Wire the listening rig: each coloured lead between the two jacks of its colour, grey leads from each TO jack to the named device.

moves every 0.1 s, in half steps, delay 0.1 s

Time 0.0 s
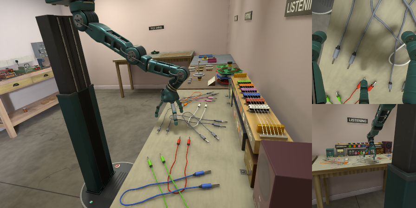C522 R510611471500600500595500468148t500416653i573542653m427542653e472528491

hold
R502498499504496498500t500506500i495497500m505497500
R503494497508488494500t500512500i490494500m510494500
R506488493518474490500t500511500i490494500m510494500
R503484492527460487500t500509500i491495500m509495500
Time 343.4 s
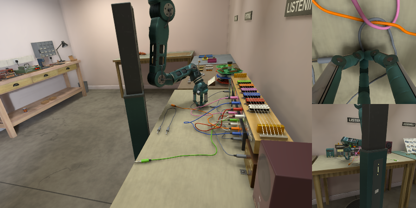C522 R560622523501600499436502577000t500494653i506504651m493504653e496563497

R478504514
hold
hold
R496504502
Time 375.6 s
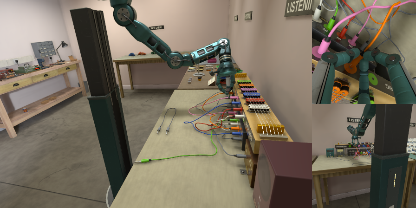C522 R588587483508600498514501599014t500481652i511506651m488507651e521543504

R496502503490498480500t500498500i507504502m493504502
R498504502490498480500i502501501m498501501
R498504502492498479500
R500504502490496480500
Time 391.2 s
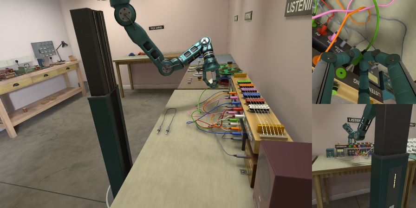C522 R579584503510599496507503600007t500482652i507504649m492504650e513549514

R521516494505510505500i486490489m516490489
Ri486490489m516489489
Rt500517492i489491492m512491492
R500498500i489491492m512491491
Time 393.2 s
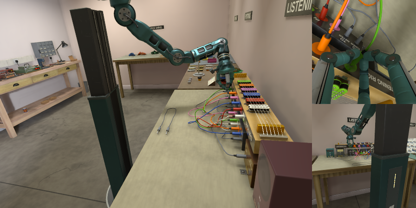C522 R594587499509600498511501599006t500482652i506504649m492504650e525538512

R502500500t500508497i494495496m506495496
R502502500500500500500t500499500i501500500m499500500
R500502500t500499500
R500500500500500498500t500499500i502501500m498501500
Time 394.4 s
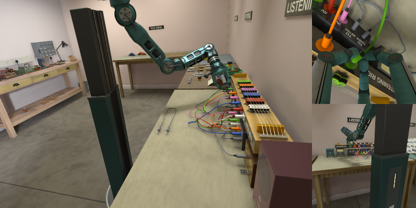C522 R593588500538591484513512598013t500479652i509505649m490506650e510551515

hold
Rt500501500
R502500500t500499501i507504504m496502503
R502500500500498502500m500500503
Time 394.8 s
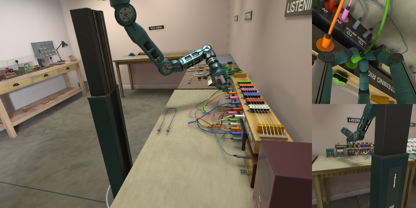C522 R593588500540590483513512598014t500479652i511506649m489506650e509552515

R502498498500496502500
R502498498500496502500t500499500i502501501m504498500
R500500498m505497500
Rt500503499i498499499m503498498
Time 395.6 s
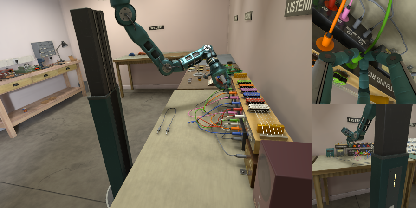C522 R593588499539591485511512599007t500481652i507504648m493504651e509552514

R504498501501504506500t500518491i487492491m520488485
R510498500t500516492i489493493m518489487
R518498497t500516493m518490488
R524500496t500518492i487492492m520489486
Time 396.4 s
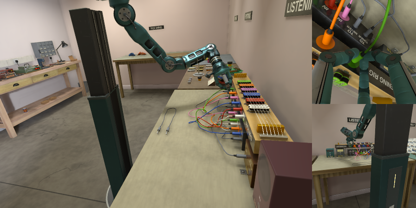C522 R596588499535592484512512598006t500481652i506504648m494504650e514548515

hold
R517498495
R523500494
R523500494
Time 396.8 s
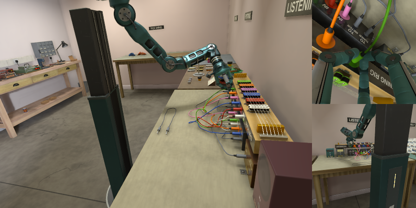C522 R597588499535592484512512598006t500481652i507504648m494504650e515547515

hold
hold
Rt500517492i486492490m519489486
R517500495t500506498i495497497m507496496
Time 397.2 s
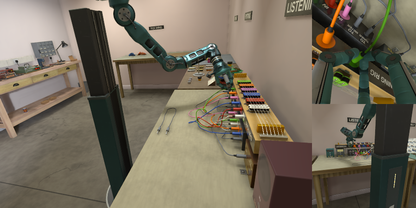C522 R597588499535592484513512598006t500481652i507504648m494504650e516547515

R510500498500500498500t500499500i500500501m499500500
R502498500500500500500t500499500i501500500
R498494500t500499500i501501500m499501500
R494484501500498500500t500498499i502501499m498501499
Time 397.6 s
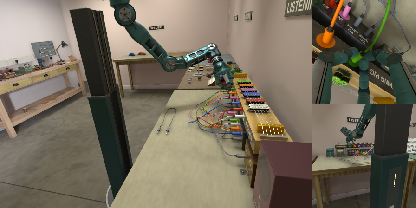C522 R597588499535592484513512598011t500478652i508505649m492505651e515548515

R487454505t500498499m498501499
R475432509498502498500i503502500m497502500
R455434519500504500500t500500501i506503503m491505502
R435456531t500501501i507504504m491505502
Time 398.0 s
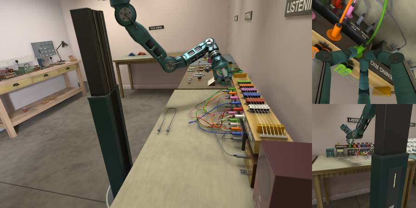C522 R592576501535592483514513598017t500476652i512507649m488507651e513549516

R414488553502502498500t500502501i507504504
R400516572500500492500m496502501
R388530584501492482500
R384528587505484475500i502501500
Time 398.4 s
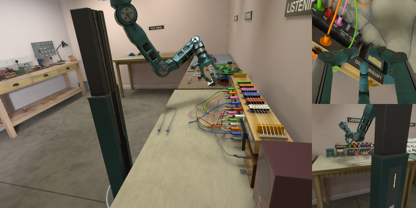C522 R573577514541590485513511599026t500478653i518510652m482511652e496558519

R384526587513482473500
R388526586523482473500
R390526586536486477500
R390526584550488482500
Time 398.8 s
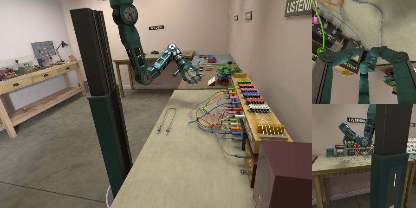C522 R550582533559581503502495600027t500478653i519511652m481511652e470565512

R390526584559494491500
R388526586565500500500
R391526588567508510500
R392526586565516520500
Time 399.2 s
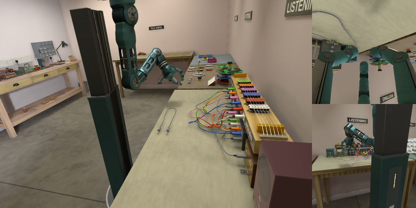C522 R530586549562572532500459591027t500478653i519511652m481511652e459565501

R396524585561522529500
R398524583553526535500
R400522582546528540500
R400524582539532545500
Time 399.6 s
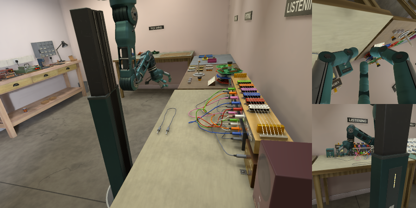C522 R506591568555566551529428563027t500478653i519511652m481511652e458564492

R398522586530536549500
R395522589521540555500
R393522592510542561500
R394522594498544564500
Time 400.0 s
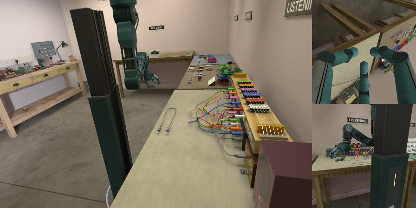C522 R485595585544576548568437538027t500478653i519511652m481511652e463565504

R403520588484544564500
R413520580473546562500
R432520570459546555500
R444518561448542547500
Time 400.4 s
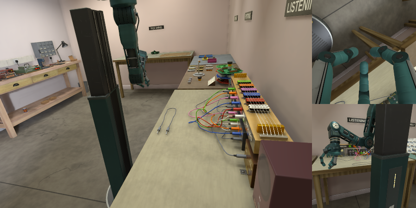C522 R466600601520595522595476518027t500478653i519511652m481511652e465562529

R456514555443530533500
R462510548445518521500
R466504537453502509500
R468500526458492504500
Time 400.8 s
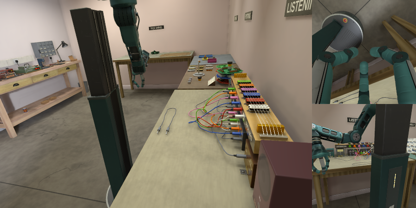C522 R458603609505598482600496509027t500478653i519511652m481511652e467550556

R473500519470482502500
R479500516484472501500
R482502514494464503500
R482504512499460506500
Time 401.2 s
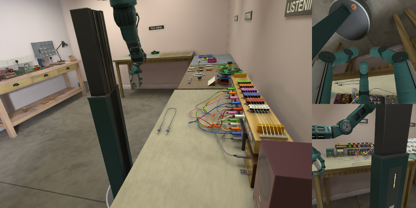C522 R453603613509594468596500527027t500478653i519511652m481511652e464536571

R481502510500460510500
R479500506500460510500
R482498503501470508500
R492500501501486504500
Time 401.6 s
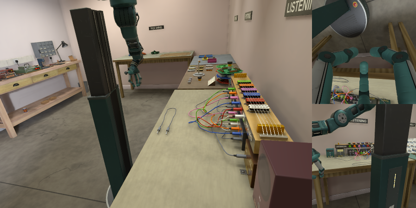C522 R449603614511595471585506552027t500478653i519511652m481511652e460526578

hold
R502498500500500500500
hold
hold
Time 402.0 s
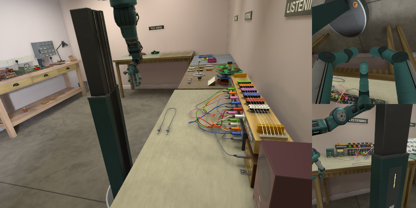C522 R449603614511595471585506553027t500478653i519511652m481511652e460525579

hold
B496500500
B484500500
B468500499
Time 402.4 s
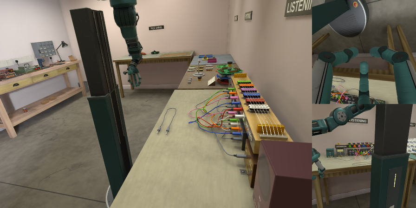C522 R447603615511595471584506553027t500478653i519511652m481511652e458526579

B454500496
B444501495
B439501495
B440501497
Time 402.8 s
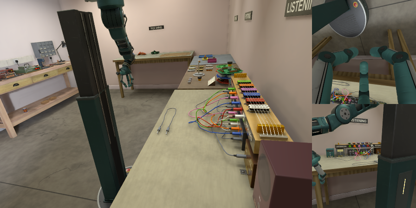C522 R426603617511595471585506553027t500478653i519511652m481511652e437526581

B447500498
B457500499
B471500499
hold
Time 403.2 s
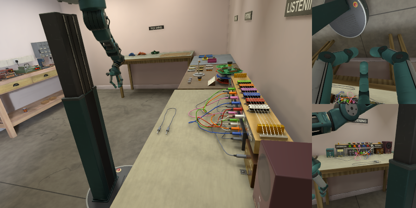C522 R407603619511595471585506552027t500478653i519511652m481511652e419526583

R506500499 B497500496
B499500490
B496500481
B493501471
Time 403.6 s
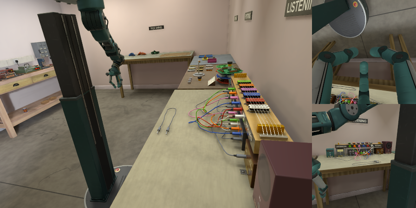C522 R411603619510595471587506550027t500478653i519511652m481511652e420525583

B490501463
B488501455
R500500500 B487501448
B485501440
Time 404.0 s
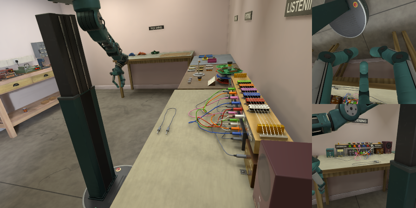C522 R418603618507595470592506539027t500478653i519511652m481511652e424525581

B484501434
B483501429
R497500499 B482502424
B480502420
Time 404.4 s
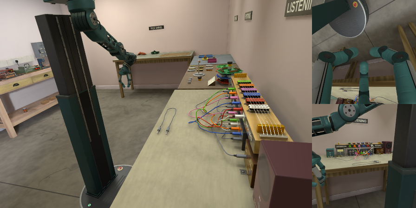C522 R431603615501595469597506522027t500478653i519511652m481511652e428525578

B479502418
B479502416
B479502414
R501500499 B479502413
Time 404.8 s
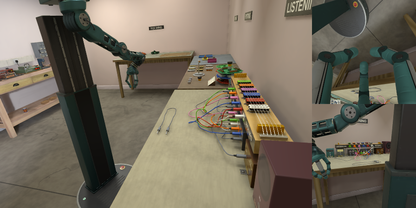C522 R448603605493595470600506495027t500478653i519511652m481511652e436525570

B479502414
B479502415
B479502417
B480502421
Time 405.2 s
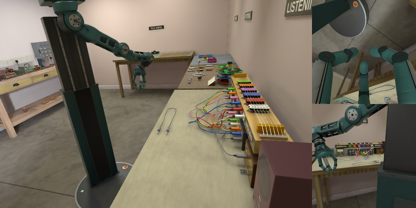C522 R460603593486595473595506471027t500478653i519511652m481511652e440526561

B481502424
B483502429
B484502434
B485501440
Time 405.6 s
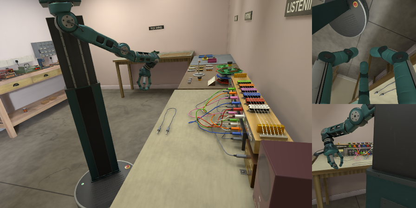C522 R468603581480595476587506451027t500478653i519511652m481511652e442526554

B487501447
R499500502 B489501453
B491501460
B492501468
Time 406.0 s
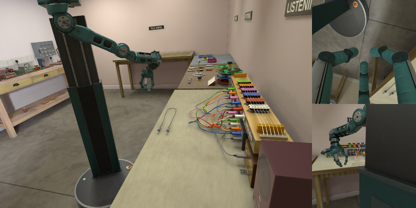C522 R472603572477595479580506440027t500478653i519511652m481511652e443526549

R500500500 B494501477
B497501486
R500500502
B505501500
